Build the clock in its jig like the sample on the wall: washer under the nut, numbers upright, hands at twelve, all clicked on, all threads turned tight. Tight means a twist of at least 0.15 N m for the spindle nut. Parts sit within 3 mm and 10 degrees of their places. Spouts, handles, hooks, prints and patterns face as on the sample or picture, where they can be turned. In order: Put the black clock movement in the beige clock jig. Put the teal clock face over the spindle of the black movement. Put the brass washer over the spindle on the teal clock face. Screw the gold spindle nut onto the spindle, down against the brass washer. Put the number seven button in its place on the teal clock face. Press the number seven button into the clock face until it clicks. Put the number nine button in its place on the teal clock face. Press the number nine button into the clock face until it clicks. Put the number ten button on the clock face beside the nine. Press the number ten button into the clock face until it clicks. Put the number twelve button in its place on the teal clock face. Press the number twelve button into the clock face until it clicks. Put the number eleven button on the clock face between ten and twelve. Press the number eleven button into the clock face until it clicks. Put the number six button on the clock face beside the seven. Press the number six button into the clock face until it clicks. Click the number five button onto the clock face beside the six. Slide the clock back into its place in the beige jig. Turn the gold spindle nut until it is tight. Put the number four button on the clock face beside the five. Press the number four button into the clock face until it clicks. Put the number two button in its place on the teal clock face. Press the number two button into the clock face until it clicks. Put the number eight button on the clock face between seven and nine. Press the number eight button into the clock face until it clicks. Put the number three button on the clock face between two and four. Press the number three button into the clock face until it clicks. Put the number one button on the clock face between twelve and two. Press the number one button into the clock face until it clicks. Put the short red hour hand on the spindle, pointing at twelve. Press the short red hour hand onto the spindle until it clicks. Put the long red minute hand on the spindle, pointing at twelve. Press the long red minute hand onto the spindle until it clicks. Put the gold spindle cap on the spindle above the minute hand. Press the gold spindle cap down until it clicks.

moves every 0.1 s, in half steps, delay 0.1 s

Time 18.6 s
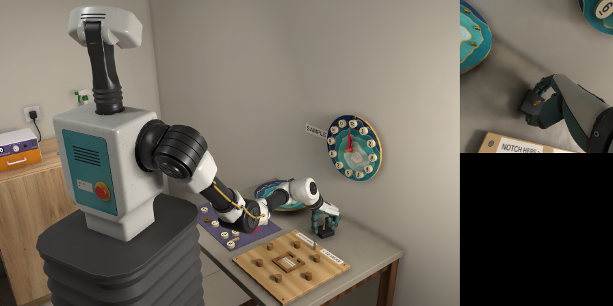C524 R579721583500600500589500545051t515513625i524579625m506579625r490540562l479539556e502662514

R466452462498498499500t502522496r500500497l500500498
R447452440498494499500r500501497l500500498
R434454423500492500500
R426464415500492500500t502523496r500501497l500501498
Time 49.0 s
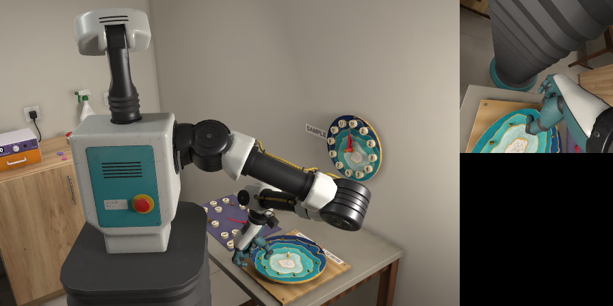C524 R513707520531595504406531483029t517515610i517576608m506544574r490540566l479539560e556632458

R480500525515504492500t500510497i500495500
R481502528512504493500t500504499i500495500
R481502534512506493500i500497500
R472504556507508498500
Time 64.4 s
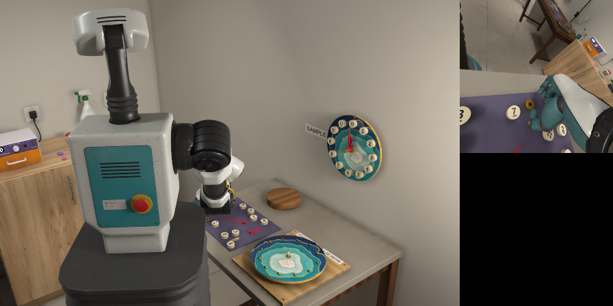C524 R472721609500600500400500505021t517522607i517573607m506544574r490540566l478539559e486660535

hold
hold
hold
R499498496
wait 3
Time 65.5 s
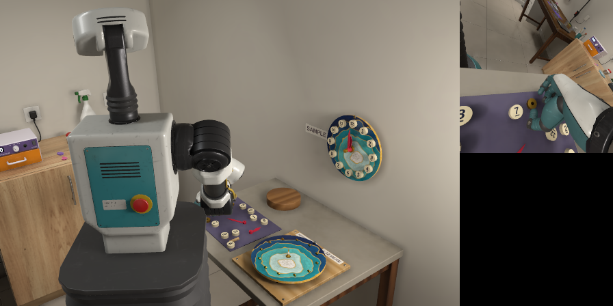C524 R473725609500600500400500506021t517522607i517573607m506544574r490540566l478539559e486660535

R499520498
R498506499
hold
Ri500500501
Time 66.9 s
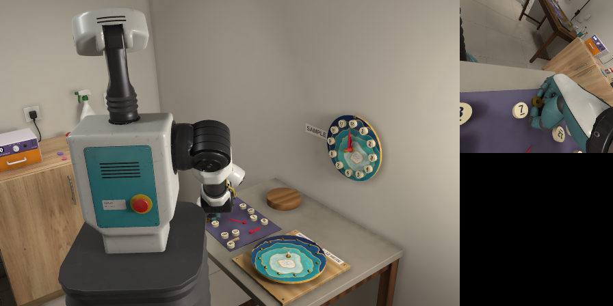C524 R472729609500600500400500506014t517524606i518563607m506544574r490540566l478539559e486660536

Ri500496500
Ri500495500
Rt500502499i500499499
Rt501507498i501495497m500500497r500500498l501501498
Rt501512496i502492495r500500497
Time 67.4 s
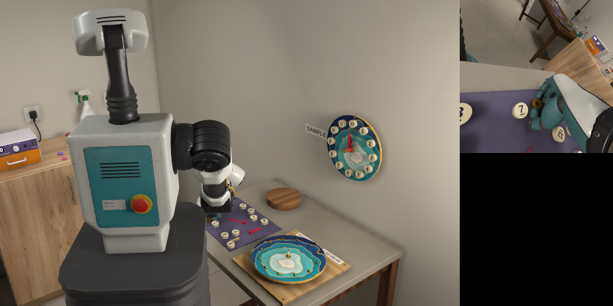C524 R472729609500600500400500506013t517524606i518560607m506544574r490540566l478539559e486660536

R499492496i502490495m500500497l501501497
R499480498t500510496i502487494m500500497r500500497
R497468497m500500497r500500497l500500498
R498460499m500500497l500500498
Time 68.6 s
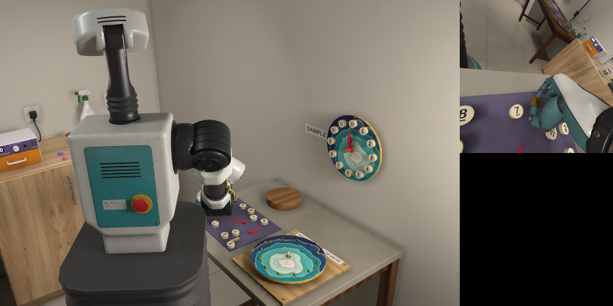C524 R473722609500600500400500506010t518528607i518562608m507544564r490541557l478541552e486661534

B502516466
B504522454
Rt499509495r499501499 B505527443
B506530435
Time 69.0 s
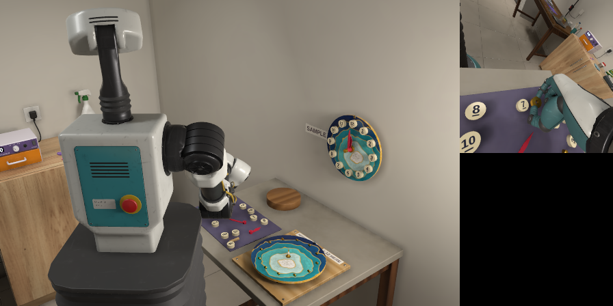C524 R480722605500600500402500518011t518528607i518562608m507545563r490542556l478542551e484661529

B506533430
B506535427
B507534427
B507532431
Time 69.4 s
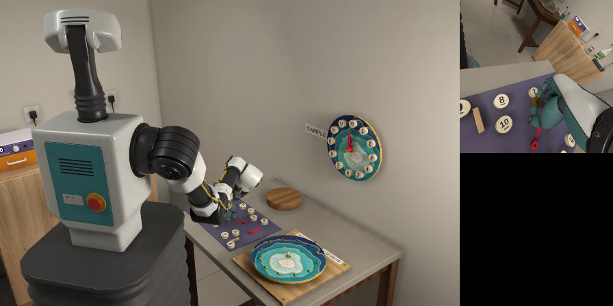C524 R491722597500600500408500538011t518528607i518562608m507545563r489542556l478542551e479661522

B506530436
B504526445
B503521456
B502514469
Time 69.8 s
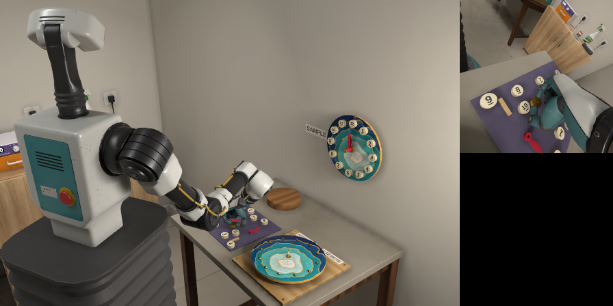C524 R499722589500600500416500555011t518528607i518562608m507545563r489542556l478542551e474661517

B502508482
hold
hold
hold
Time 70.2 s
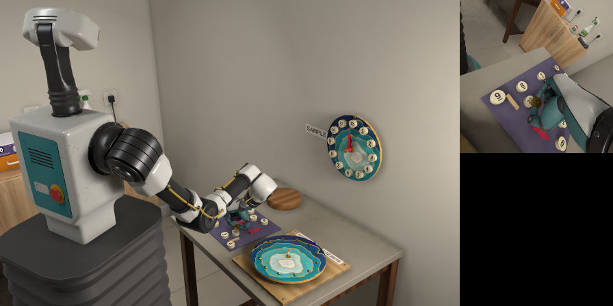C524 R501722587500600500419500558011t518528607i518562608m507545563r489542556l478542551e473661516

hold
hold
hold
Rt498508495r500501500
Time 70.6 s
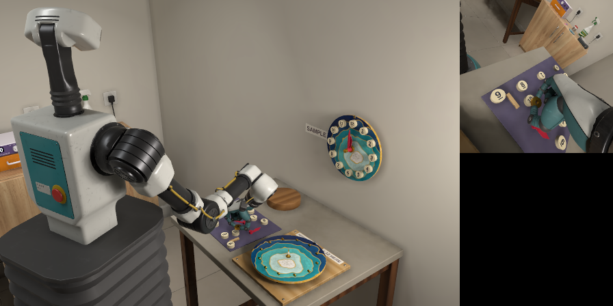C524 R501722587500600500419500558011t518528607i518562608m507545563r489542556l478542551e473661516

hold
hold
R507490490
R518484476
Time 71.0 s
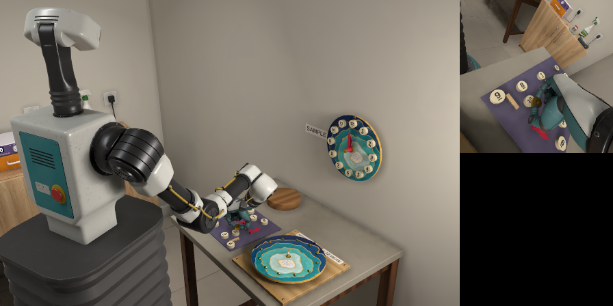C524 R501722587500600500419500558011t517528607i518563609m507545563r490543556l478542551e473661516

R534476458
R547468441500498500500
R563460425
R572458415500498500500
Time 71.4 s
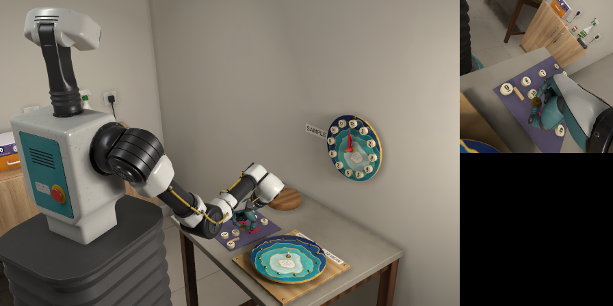C524 R509717578500600500418500558011t516528607i518563609m507545563r490543556l478542551e479663507

R578460409500498500500
R579466407500496500500
R579470407
R578472409
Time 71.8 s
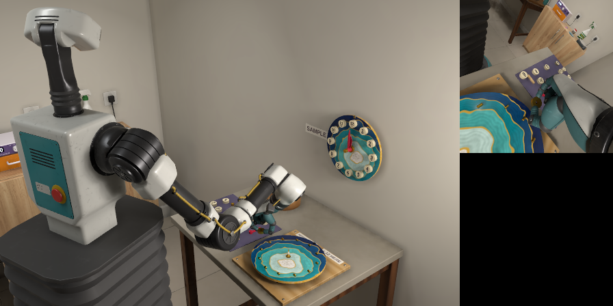C524 R525711559500600500417500556011t516528607i518563609m507545563r490543556l478542551e492662492

R574478414498498499500
R563488423
R546500445500498500500
R527510466
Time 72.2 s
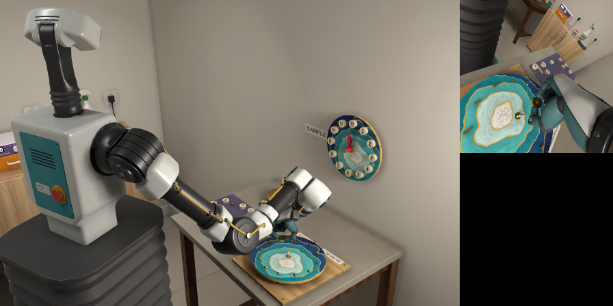C524 R540707543500600500417500555011t516528607i518563609m507545563r490543556l478542551e501656482

R510510486
hold
hold
hold
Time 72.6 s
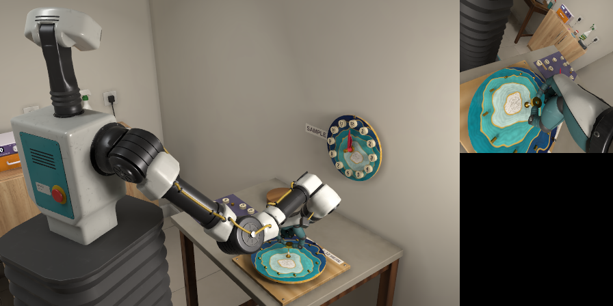C524 R542710540500600500417500555011t516528607i518563609m507545563r490543556l478542551e502656482

hold
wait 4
R494504498
R492512500
R492520500
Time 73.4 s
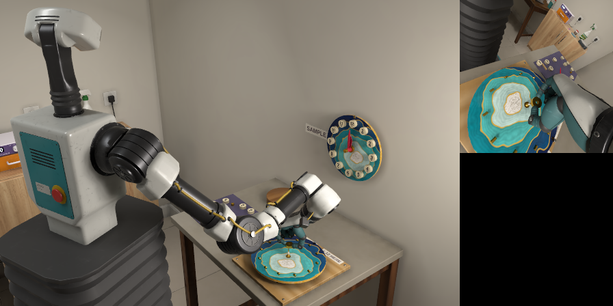C524 R542710540500600500417500555011t516528607i518563609m507545563r490543556l478542551e501656482

R496522501
R498522499
R498522499
R496520499
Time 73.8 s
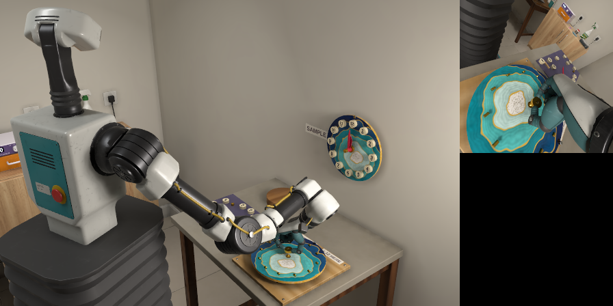C524 R541716540500600500417500555011t516528607i518563609m507545563r490543556l478542551e500657484

R496514499
R498506499
hold
hold
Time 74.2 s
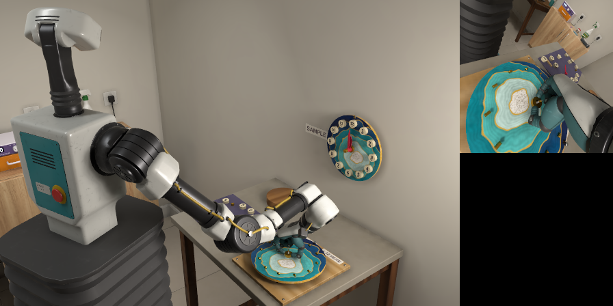C524 R541718540500600500417500555011t516528607i518563609m507545563r490543556l478542551e500657485

R498498499500520500500
R498498499498546499500
R499500498498574499500
R501500498500594500500
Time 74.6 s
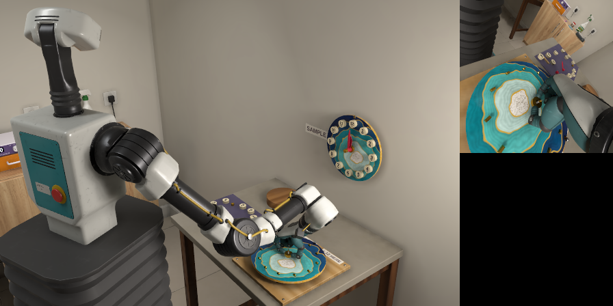C524 R542718540500600499429501571011t516528607i518563609m507545563r490543556l478542551e499659476

R501500498500604500500
R499500498500604500500
R499500498500602500500
R499500498500600500500
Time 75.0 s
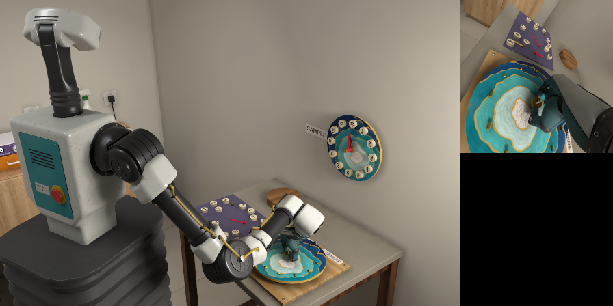C524 R542718540500600499490501599011t516528607i518563609m507545563r490543556l478542551e491664459

R497500497500600500500
R497500495501602498500
R497500495499602498500
R497500495498606499500
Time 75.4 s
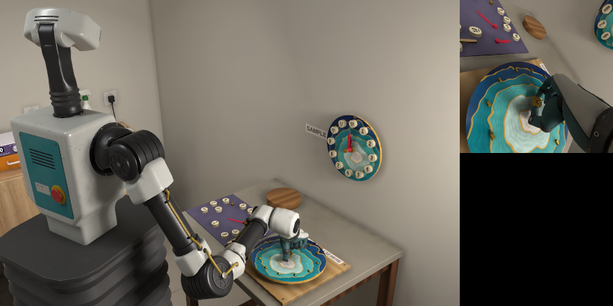C524 R542718540500600500555500584010t516528607i518563609m507545563r490543556l478542551e476671459

R497500495498610499500
R497502495498610499500
R495502494498612499500
R495502494498612499500
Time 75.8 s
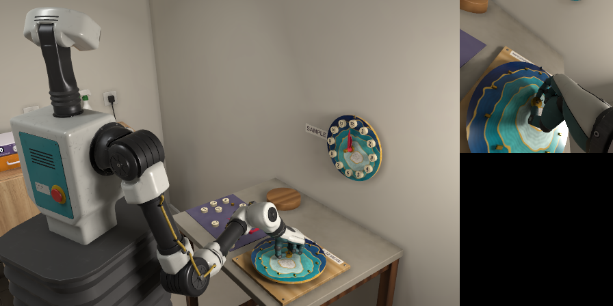C524 R542718540500600500597500525011t517528607i518563609m507545563r490543556l478542551e465676475

R495502496498612499500
R493500496498612499500
R493500496499612502500
R493500496499612502500
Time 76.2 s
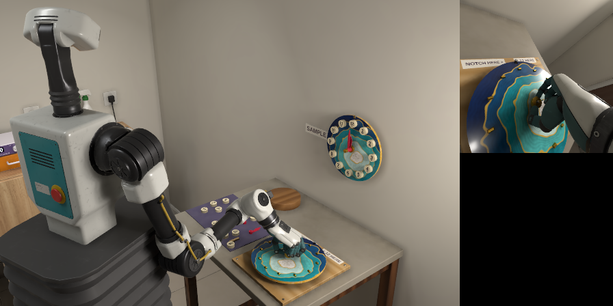C524 R542718539500600500588500452011t517528607i518563609m507545563r490543556l478542551e466673494

R492500498498602501500
R492500498498582499500
R492500498498556499500
R495500496500528500500
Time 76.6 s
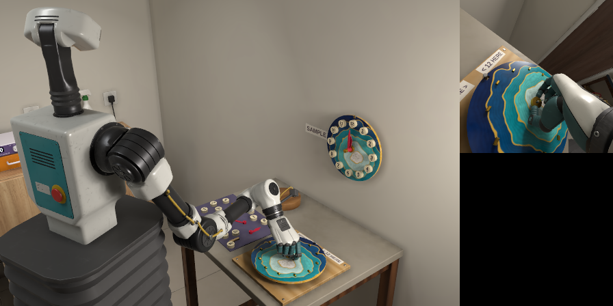C524 R542718539501600500542500409011t517528607i518563608m507545563r490543556l478542551e474666507

hold
hold
R494498498t499507496i502488494
Rt500503499i501495498
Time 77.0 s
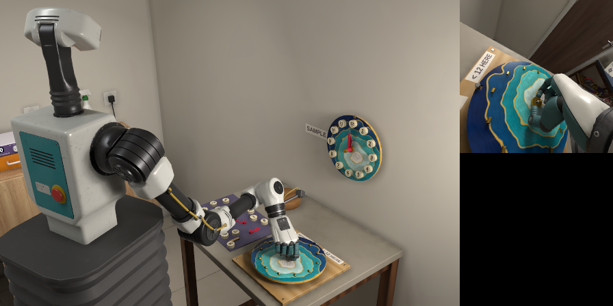C524 R542718539500600500535500406011t517528607i518563609m507545563r490543556l478542551e474665507

Rt500499500i500501500
R494498498500496500500t500497500i500503500
R496498499500478500500t499494500i499505500
R500496500500454500500t499494500i499507499m500499505r500500503l500500502
R500496500502426501500t499498499i499505499m500500506r500498506l501498505
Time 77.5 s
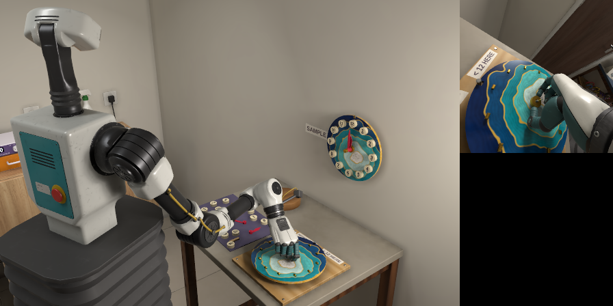C524 R541719539500600499548500412018t517523607i517568608m507545564r490543557l478542551e472668505

R500498500502404501500t500501499m500500506r500499504l501497505
R501498498501392498500m500500506r500498505l501498505
R501496498501388498500i500499500m500499505r500499504l500500503
R500496500501388498500r500498503l500500502
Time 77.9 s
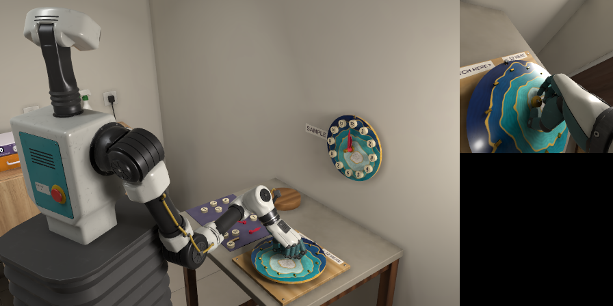C524 R542719539500600500593500464018t516524606i517570608m507544572r490541563l478539557e464675489

R500496500502388501500m500500502r500500502l500500502
R500496500502390501500r500500502
R501496502502390499500
R501498504502388499500
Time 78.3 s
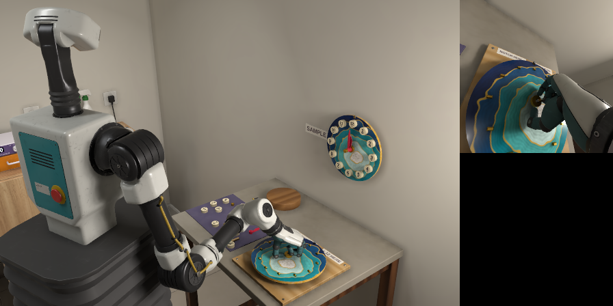C524 R542719539500600499592501538018t517524606i517569608m507544574r490540566l478539559e467675469

R499498504502388501500
R499496504502392501500
R499496502502396501500
R499496502501402502500
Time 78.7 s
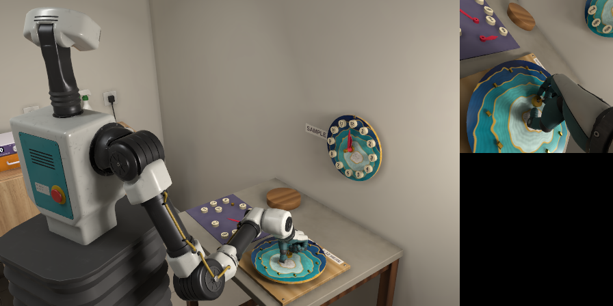C524 R542719539501600499542500591018t517524606i517569608m507544574r490540566l478539559e481669457

R499496504501402502500
R499494504501402502500
R499494504501402502500
R499494504501398502500
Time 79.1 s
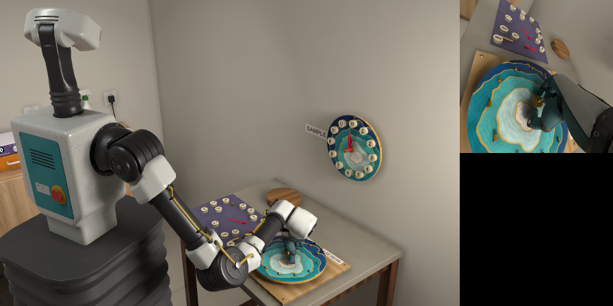C524 R542719540501600499476501597018t517524606i517569608m507544574r490540566l478539559e494662462

R497496503499394502500
R495494503499398502500
R495494503499414502500
R496494501499442502500
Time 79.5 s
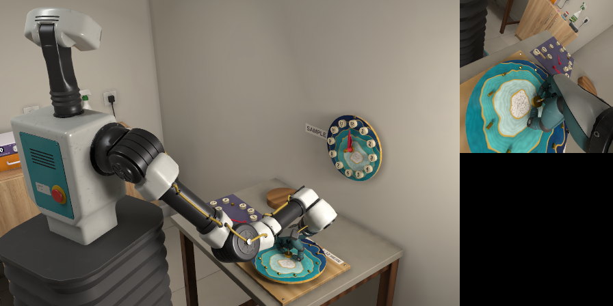C524 R542719540500600500421500561018t517524606i517569608m507544574r490540566l478539559e500658483

R496494499500470500500
hold
R496496499500498500500
hold
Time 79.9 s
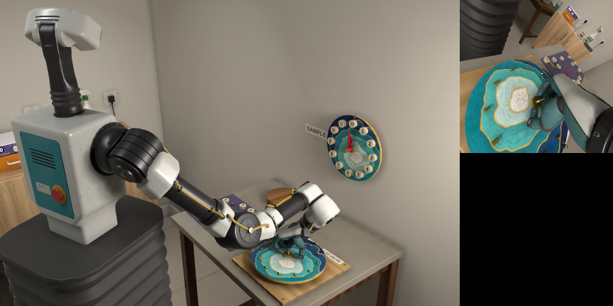C524 R542719540500600500413500550018t517524606i517569608m507544574r490540566l478539559e500656488

hold
R498496499t501503500i501496500
R497498497500504500500t501505500i501495500
R497498497500522500500i501495500
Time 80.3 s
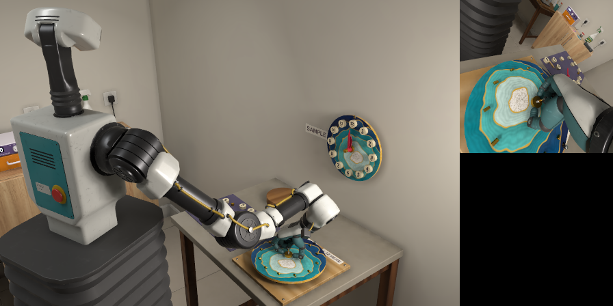C524 R542719540500600500414500551014t517526606i518566608m507544574r490540566l478539559e500656488

R499498498500544500500i500495500
R499498498500574500500t500498500i500495500
R499496496500596500500t500500499i500498499
R499496496500604500500t500505498i501495497m500500498r500500498l501500498
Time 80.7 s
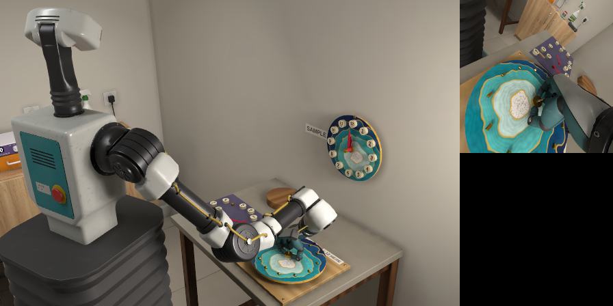C524 R542719540500600499445501583013t517526606i518564608m507544574r490540566l478539559e498660472

R501498498500604500500t501510496i502491495m500500497r500500497
R501498498501602498500i502490495l501501497
R501498498501600498500t501510497i502488495m500500497r500500497
R501498498501598498500t501509497m500500497r500500497l501500498
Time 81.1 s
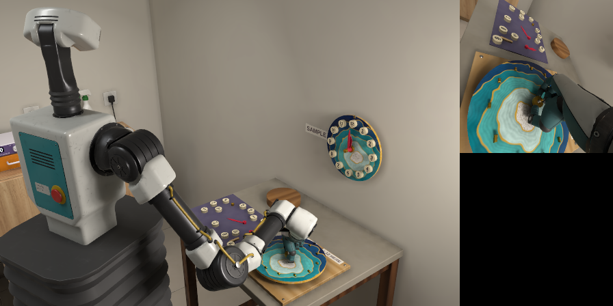C524 R542719540499600499511501599009t517530605i518563607m507544571r490540563l479540556e488665457

R501498498501600498500m500500497l500500498
R501498496499604498500m500500497r500500497l500500498
R501498496498608499500m500500497l500500498
R501498496498608499500
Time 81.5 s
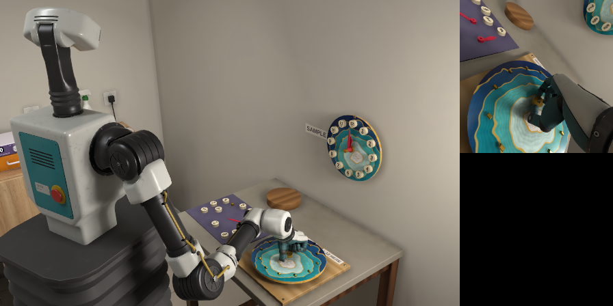C524 R542719540500600500572500569009t518530606i518563608m507544567r490540560l479540554e473673461

R499500496498612499500m500500497r500501497l500501498
R499500496498612499500
R499500496498612499500
R497498495498612499500m500501498r500501499l500501498
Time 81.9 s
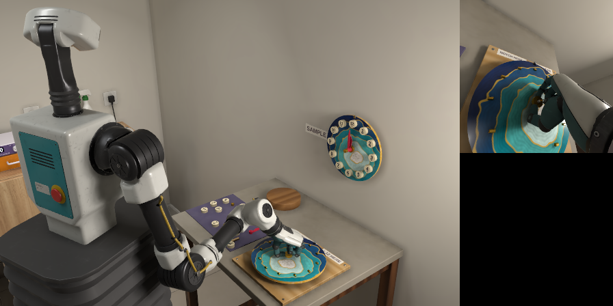C524 R542719540499600501600501500009t519530606i518563608m507544564r490541557l478541552e464676479

R497498497498612499500
R497498497498614501500
R495498496498612501500t498509496r500501499
R495498496498604501500
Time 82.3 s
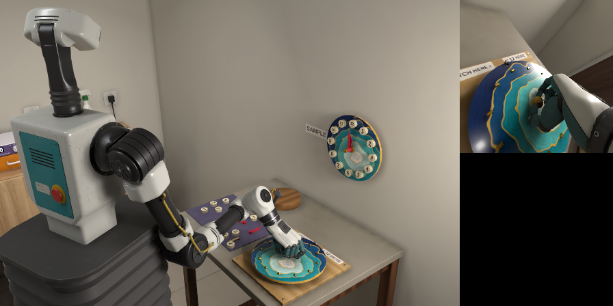C524 R542719540500600501572500430009t519530606i518562607m507545563r490542556l478542551e468671498

R495498496498584501500
R493496496498560501500
R493496496499530502500
hold
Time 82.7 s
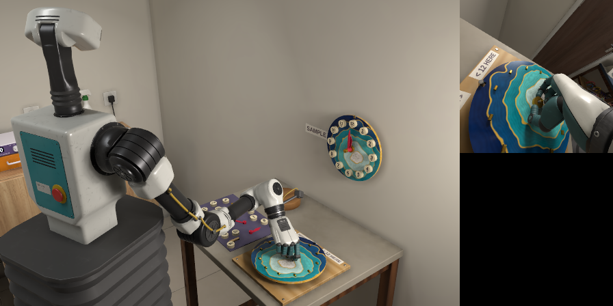C524 R542719540501600500536499407009t518530607i518562608m507545563r490542556l478542550e474665508

hold
Rt499507497i501491496
R494496498499496502500t500503498i501496498
R494496498499478502500t500499500i500501500
R493498496500454500500t499497500i500502500
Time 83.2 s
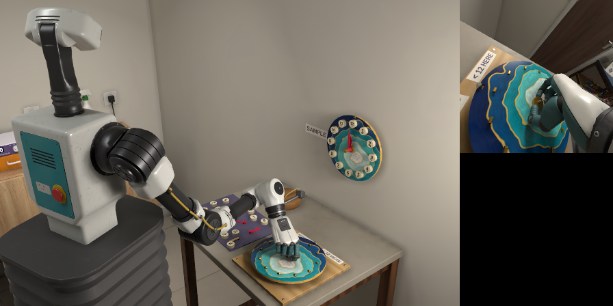C524 R542719540500600500537499407009t519530607i518563608m507545563r490542556l478542550e474666507

R495498496502424501500t499495500i500504500
R497498497502400501500t498494500i499506499m500499504r500500503l500498503
R499498498500388500500t498495499i499506499m500498507r500499504l500499503
R500498500500384500500t499499500i499503500m500499508r500498507l501498506
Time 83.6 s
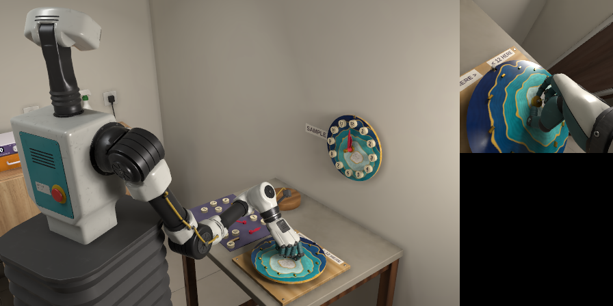C524 R542719539500600500580500440018t518524607i518568608m507544565r490542557l478541552e465674493

R501496502500386500500m500500507l501499503
R501496502502384501500t500502500i500499500m500500505r500500504l501498503
R499496502502386499500r500500502l501499503
R499496502502386499500r500500502
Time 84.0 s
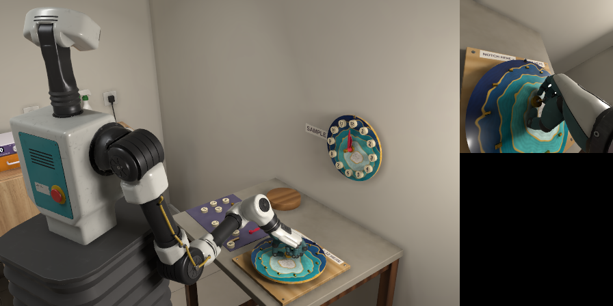C524 R542719539499600499599501513018t517524607i517570608m507543573r490541563l479539556e465676473

R499496504502386501500r500500502l500500502
R499496504502390501500r500500502
R499494504502394501500l500500501
R499494504502398501500
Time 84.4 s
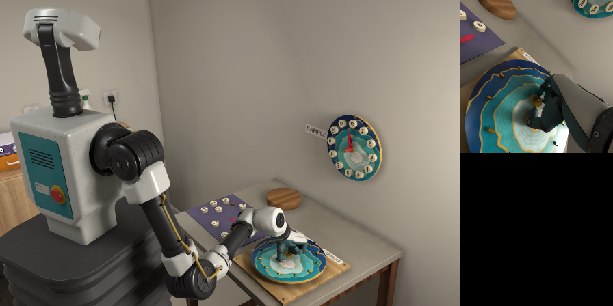C524 R542720539500600499563501578017t517524606i517570607m507543574r490541566l479539559e478670458

R499494504502400501500
R499496504501400502500
R497494503501400502500
R496494505501398502500
